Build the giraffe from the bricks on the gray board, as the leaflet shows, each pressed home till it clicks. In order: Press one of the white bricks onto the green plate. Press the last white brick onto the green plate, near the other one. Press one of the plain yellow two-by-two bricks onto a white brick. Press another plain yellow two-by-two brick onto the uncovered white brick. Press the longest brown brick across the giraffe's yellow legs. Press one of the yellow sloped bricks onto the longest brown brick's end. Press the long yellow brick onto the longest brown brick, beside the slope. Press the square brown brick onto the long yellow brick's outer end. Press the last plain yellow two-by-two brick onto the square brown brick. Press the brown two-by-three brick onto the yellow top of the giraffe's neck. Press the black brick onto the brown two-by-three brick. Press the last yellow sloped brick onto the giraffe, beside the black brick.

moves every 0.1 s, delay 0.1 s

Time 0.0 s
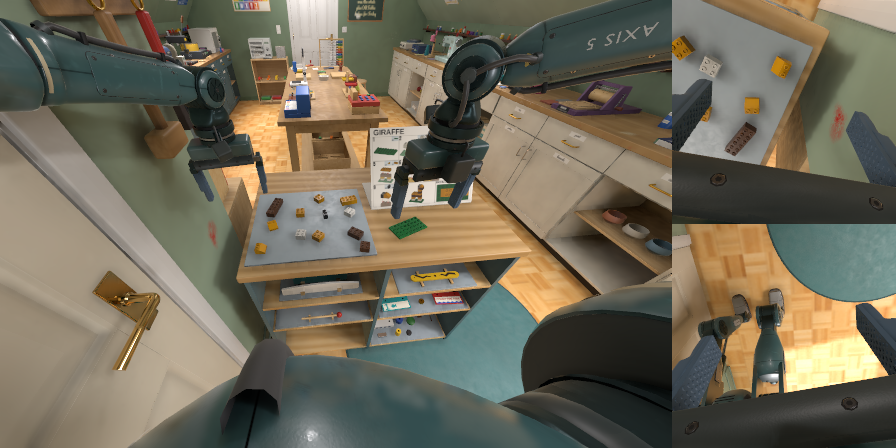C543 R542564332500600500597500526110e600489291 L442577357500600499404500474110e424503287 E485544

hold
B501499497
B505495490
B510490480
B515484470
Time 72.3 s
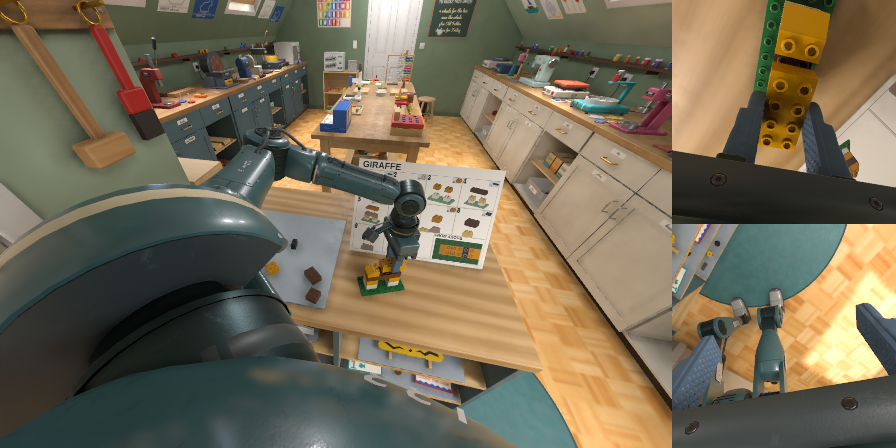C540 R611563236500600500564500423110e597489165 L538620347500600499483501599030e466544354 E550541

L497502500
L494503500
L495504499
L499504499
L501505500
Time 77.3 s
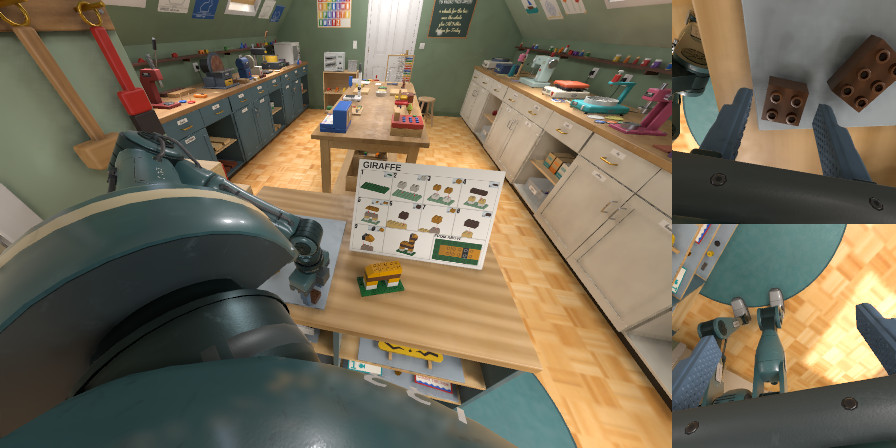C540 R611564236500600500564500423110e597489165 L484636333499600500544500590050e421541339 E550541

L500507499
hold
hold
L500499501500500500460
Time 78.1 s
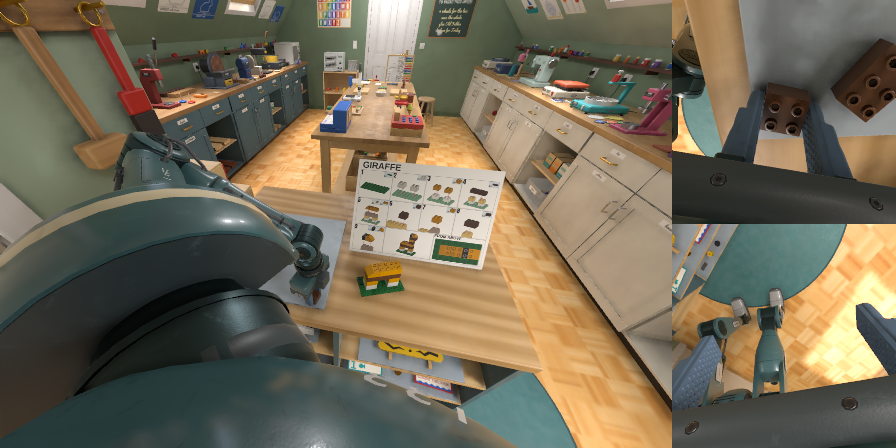C540 R611564236500600500564500423110e597489165 L484638333500600500544500590031e422541339 E550541

hold
L500499500
L500492500
L501482500
L506472501500498499500
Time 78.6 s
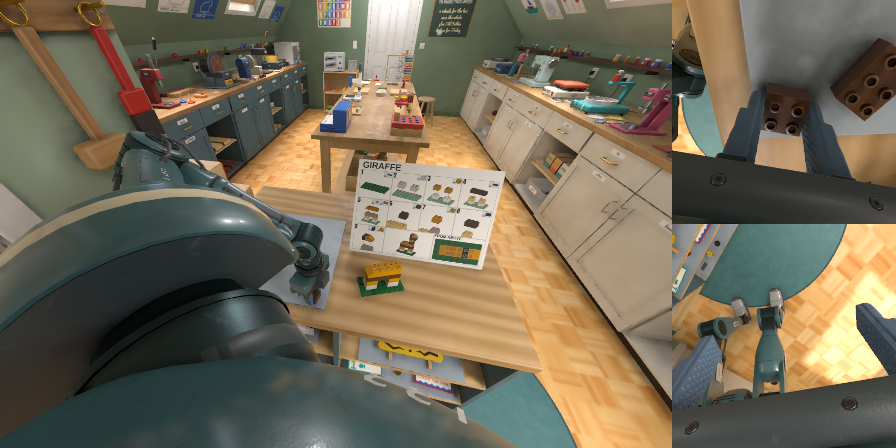C540 R611564236500600500564500423110e597489165 L484635333500600500544500590030e420540338 E550541

L512465503500496500500
L524466506499493500500
L535470508499489500500
L542476510500487500500
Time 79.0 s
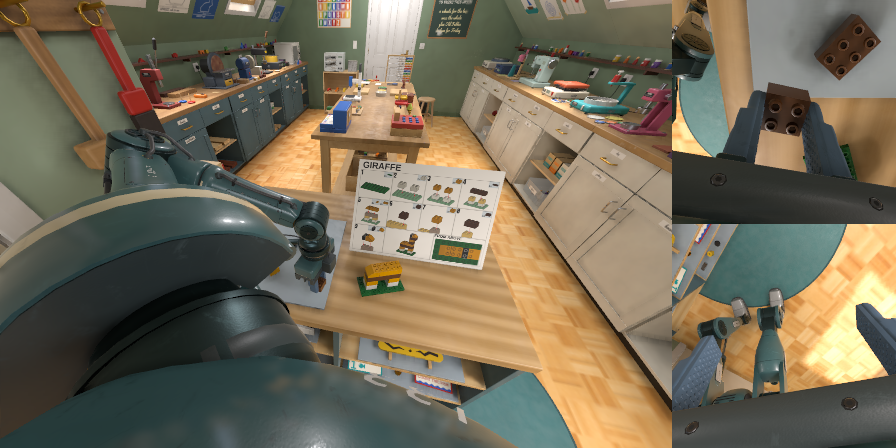C540 R611564236500600500564500423110e597489165 L492621336500600500536500593030e423540341 E550541

L545480511500486500500e539500524
L545483511500486500500e543497522
L546484511500486500500e543496519
L546486511500485499500
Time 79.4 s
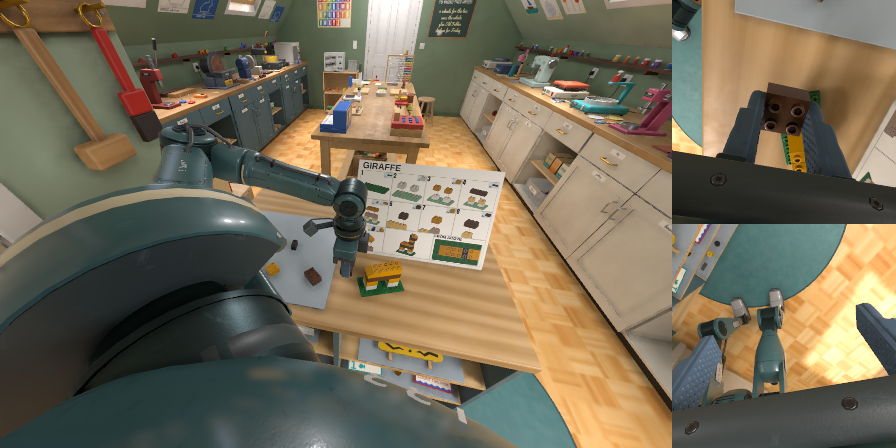C540 R611564236500600500564500423110e597489165 L511612340499600500516500599030e442540350 E550541

L547487511500485499500
L545493511500486500500
L543499510500487500500
L533508508500490499500
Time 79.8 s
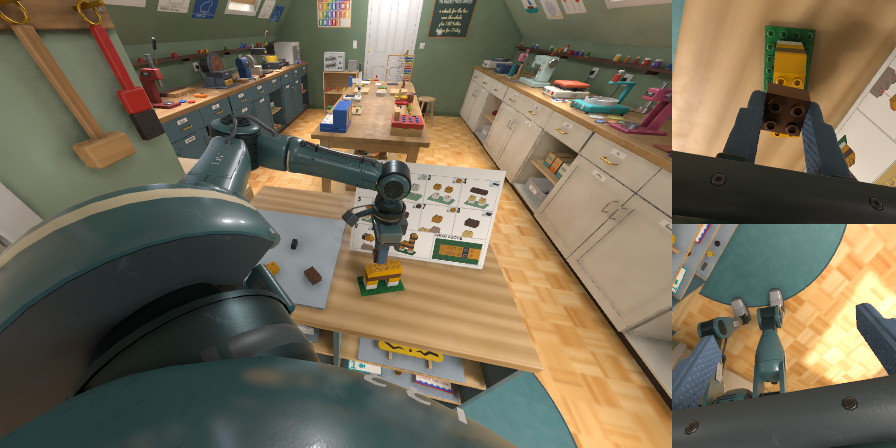C540 R611563236500600500564500423110e597489165 L532608346499600499494501600030e461539354 E550541

L523514506500493499500
L512517503500496499500
L505516501
L501510501501500500500
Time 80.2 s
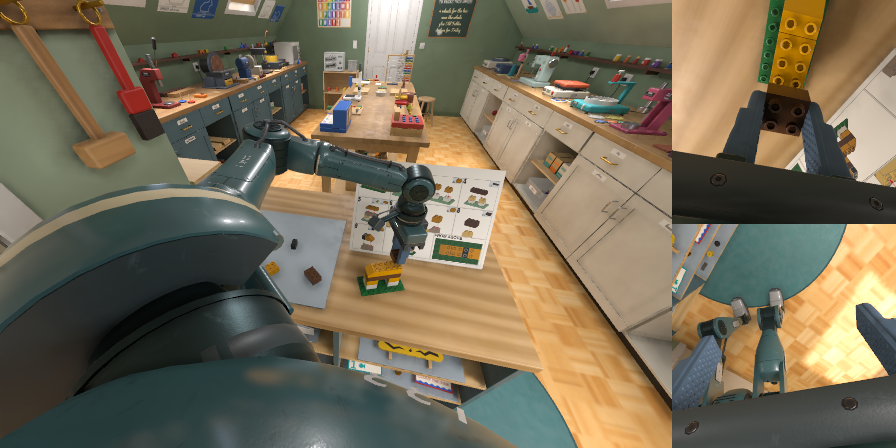C540 R611564236500600500564500423110e597489165 L540614348500600499484501599030e468542355 E550541

hold
hold
L498502500500499501500
L497504500
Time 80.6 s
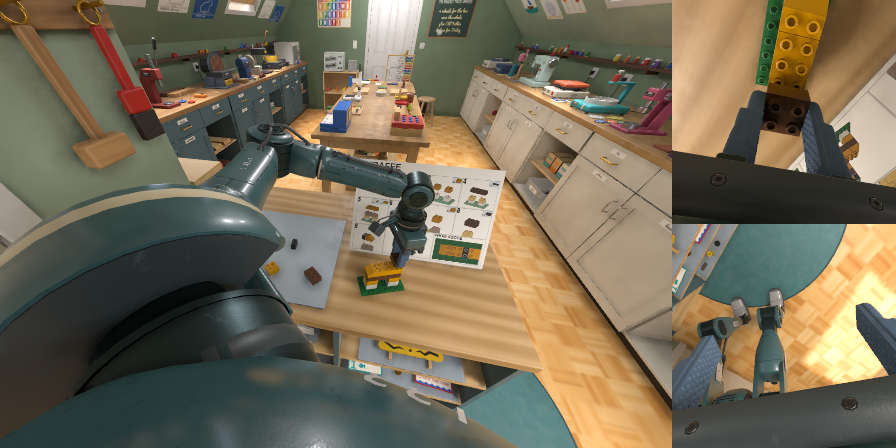C540 R611564236500600500564500423110e597489165 L541615348500600500484500599030e468543355 E550541

L498504500
L499503500
L500504500
L500506500
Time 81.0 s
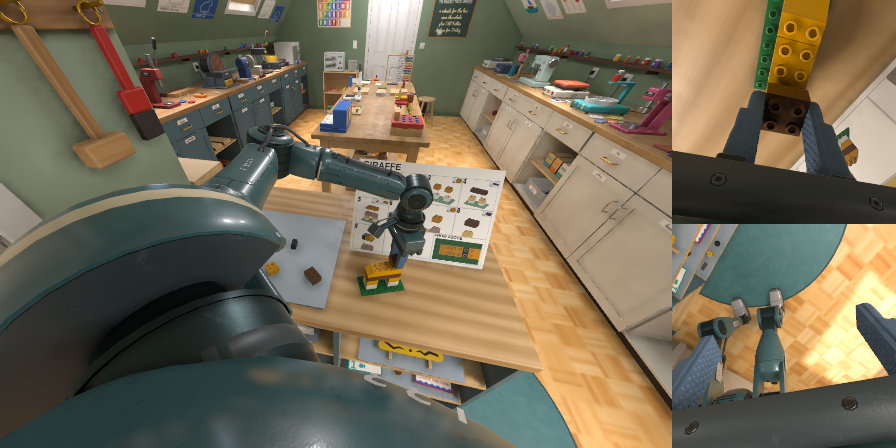C540 R611564236500600500564500423110e597489165 L540617348499600500483500599030e468543355 E550541

L500507500
L500508500
L500511500499500500500
L500513500
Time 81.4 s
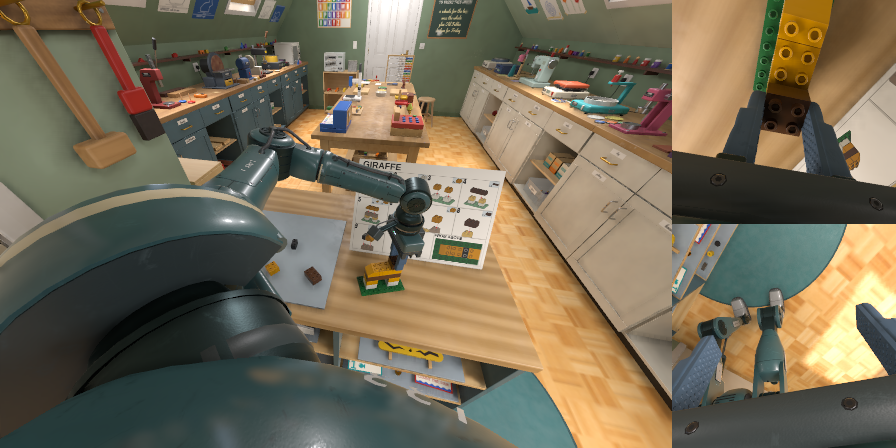C540 R611564236500600500564500423110e597489165 L540619348499600500483500599030e469544355 E550541

hold
hold
L500507500e501498500
L500501500
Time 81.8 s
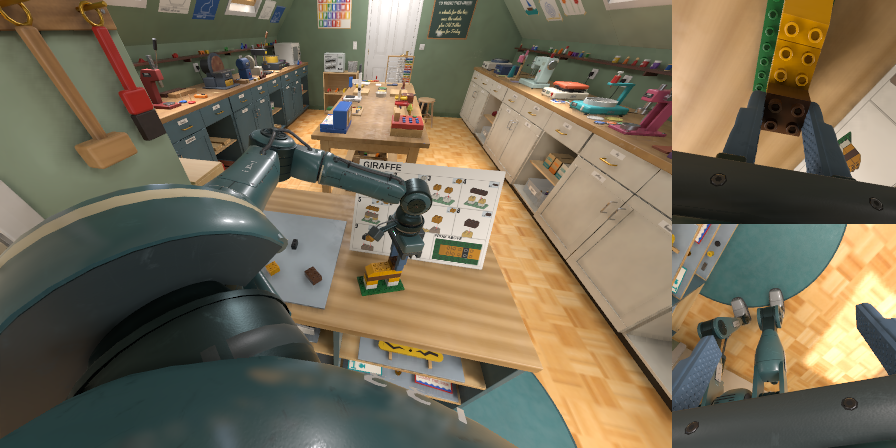C540 R611564236500600501564500423110e598489165 L540619348499600500483500599030e469544355 E550541

L500500500
hold
hold
L500500499500500500520
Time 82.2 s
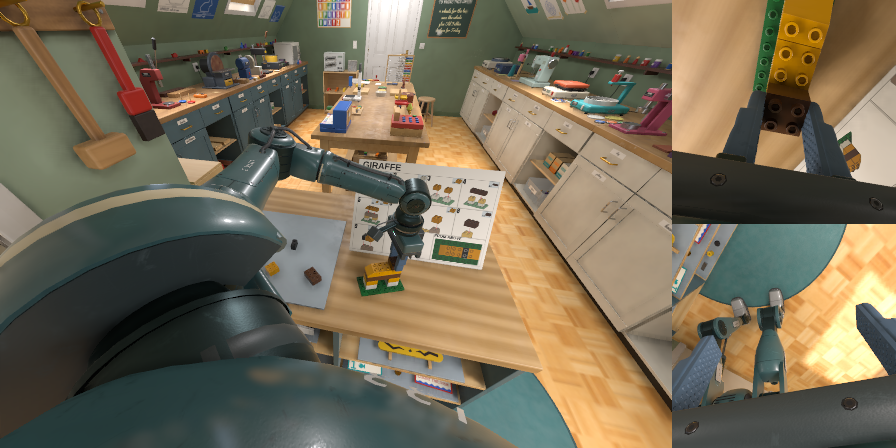C540 R611564236500600500564500423110e597489165 L540620348499600499483500599030e468544355 E550541

hold
L500500500
hold
hold
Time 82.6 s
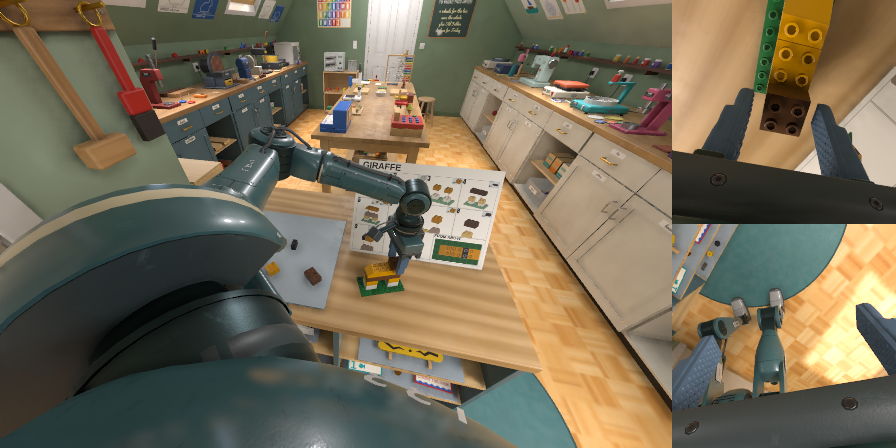C540 R611564236500600500564500423110e597489165 L540620348499600499483500599050e468544354 E550541

hold
L500495500
L500487500
L492481501500498500500
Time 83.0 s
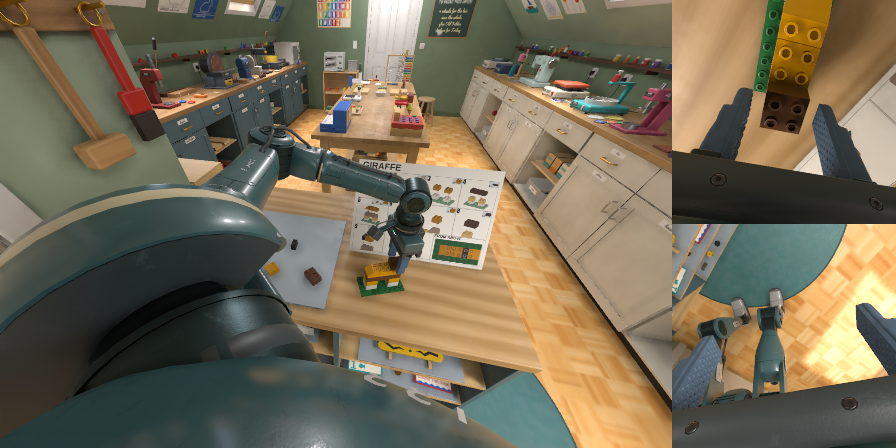C540 R611564236500600500564500423110e597489165 L540617348499600499483500599050e468543355 E550541

L478479502500496500500
L465482503500494500500
L455491505500493500500
L450499505500492500500
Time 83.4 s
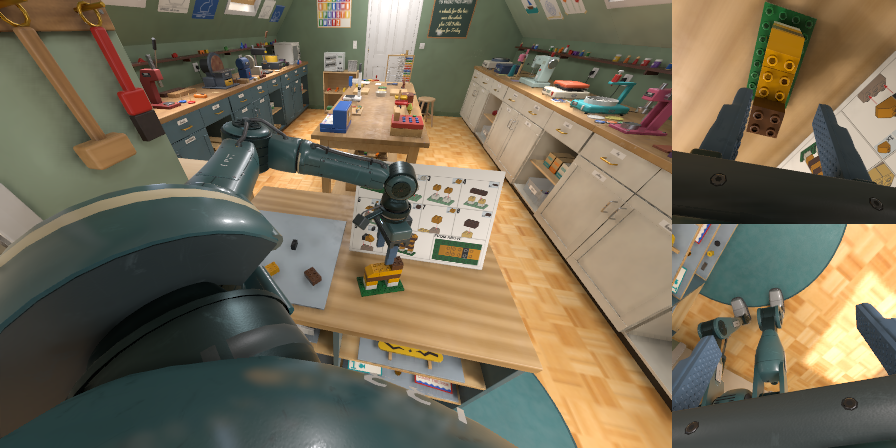C540 R611564236500600500564500423110e597489165 L526610349500600500475500597050e452540353 E550541

L449504505500491500500
L450507505500491501500
L450508505500491501500
L450508506500492500500
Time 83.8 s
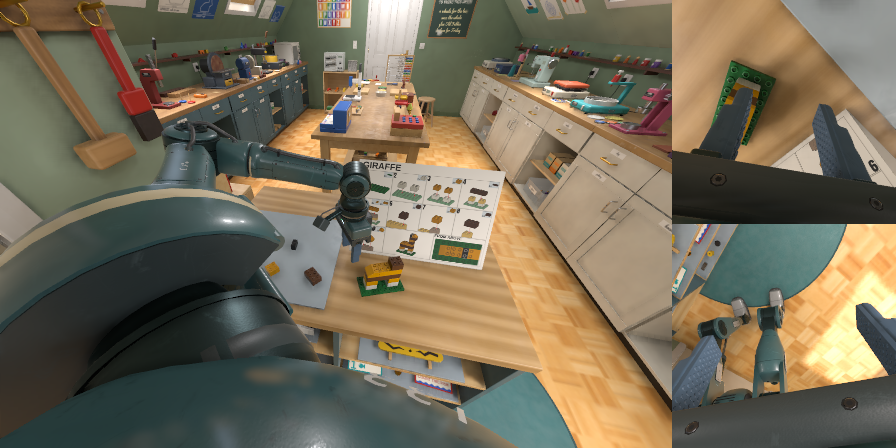C540 R611564236500600500564501423110e597489165 L503612351499600500462500592050e431540345 E550541

L450509506500492500500
L450510505500492500500
L450510505500491500500
L450510505500491500500e467497468
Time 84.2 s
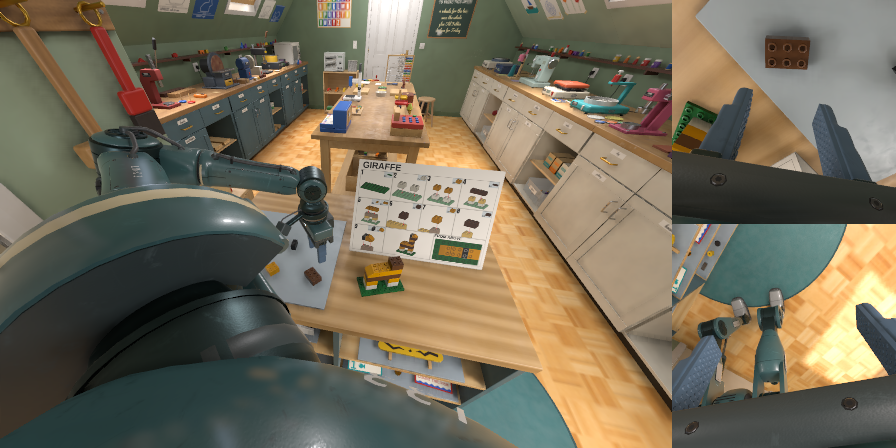C540 R611564236500600500564500423110e597489165 L481616353500600500450500587050e413537332 E550541

L450511505500492501500e470499468
L454510505500492500500
L461510504500493500500
L466511503500494501500
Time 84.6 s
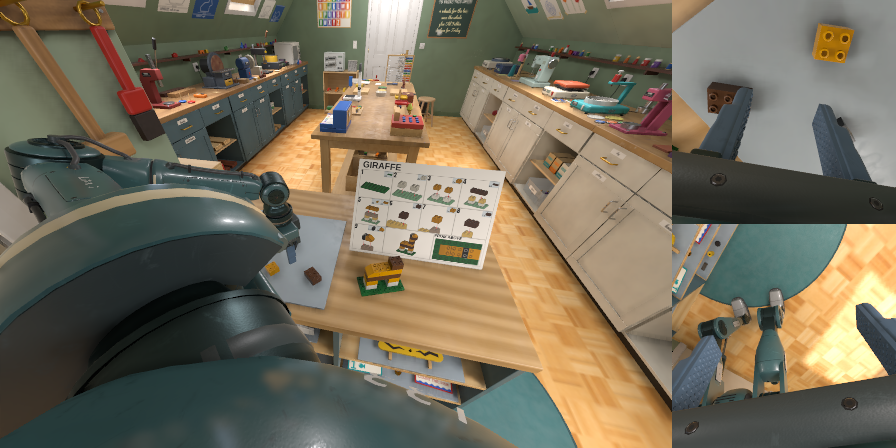C540 R611564236500600500564500423110e597489165 L461620355500600500440500580050e403536319 E550541

L471511504500495500500
L478512503500497500500
L487514501500498500500
L494512501
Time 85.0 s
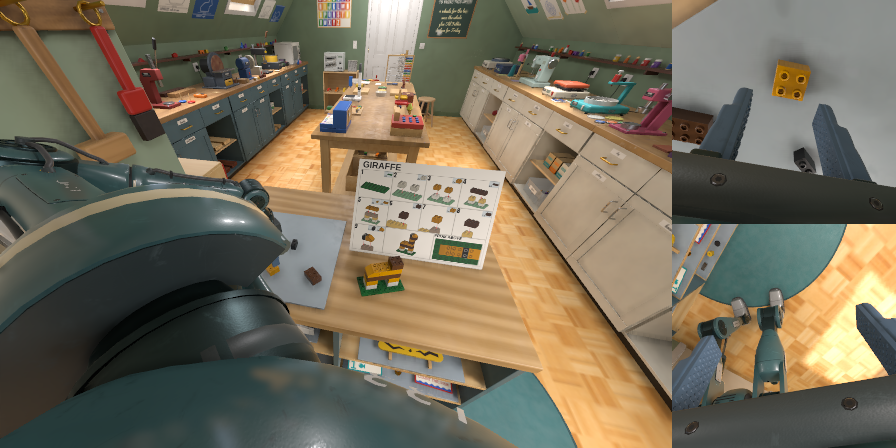C540 R611564236500600500564500423110e597489165 L451626356500600500436500577050e400535315 E550541

hold
hold
hold
hold
L500507500
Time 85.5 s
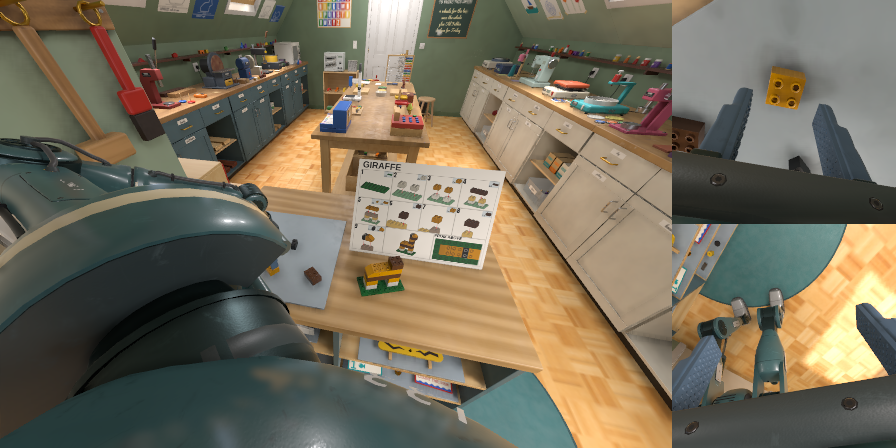C540 R611564236500600500564500423110e597489165 L451627356500600500436500577050e400535315 E550541

L500514500500499500500
L500517501e504505508
L499517501
L500515501
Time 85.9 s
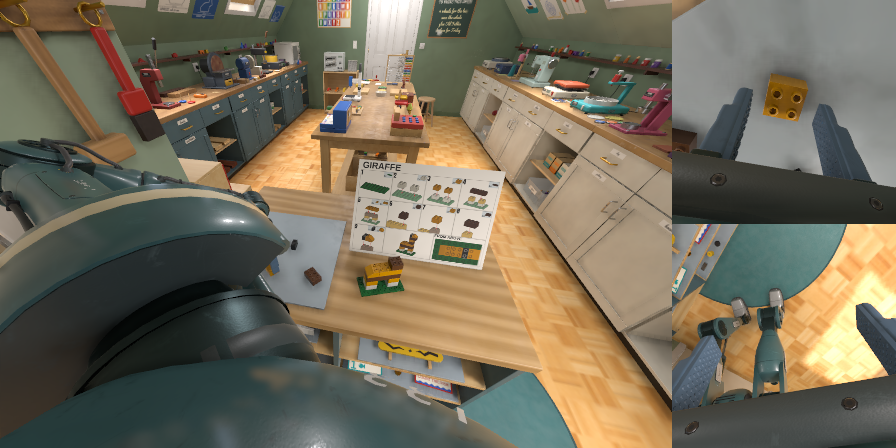C540 R611564236500600500564500423110e597489165 L451635356500600500435500576050e402537318 E550541

L500513500
L500507500
L500502499
hold
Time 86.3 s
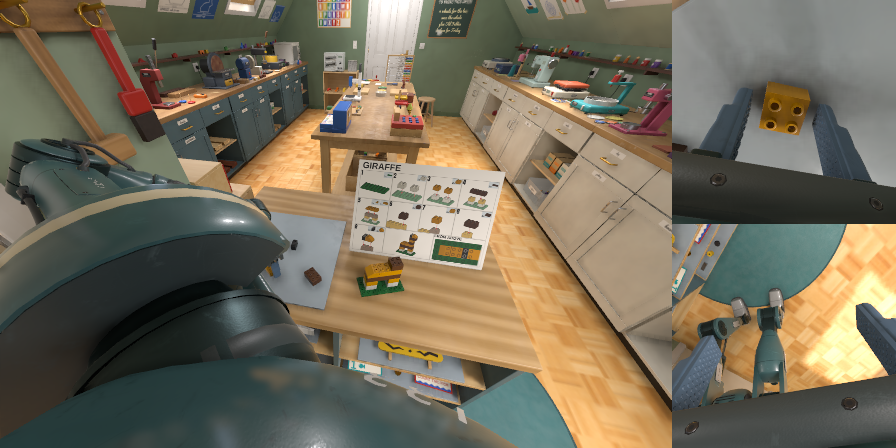C540 R611564236500600500564500423110e597489165 L451638356500600500435500576050e404537321 E550541

L500500500500500500460
L500500500500500500460
L500500500500500500460
L500500500500500500463
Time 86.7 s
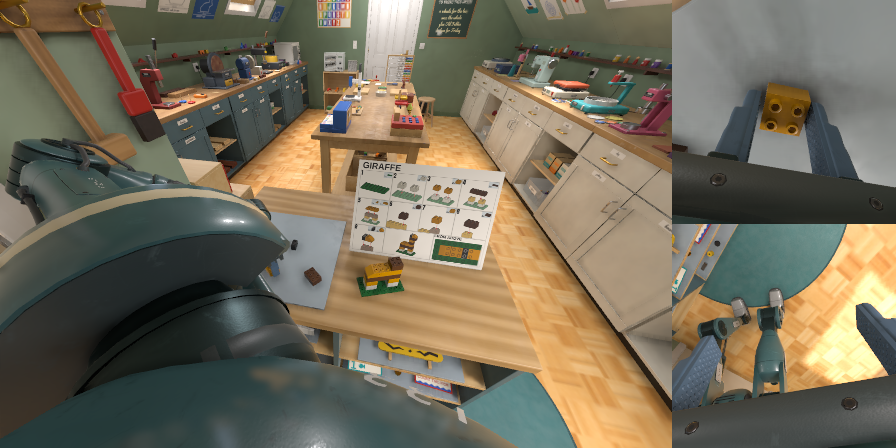C540 R611564236500600500564500423110e597489165 L451638356500600500435500576031e404537321 E550541

hold
hold
L500498500
L500491500
L501481499
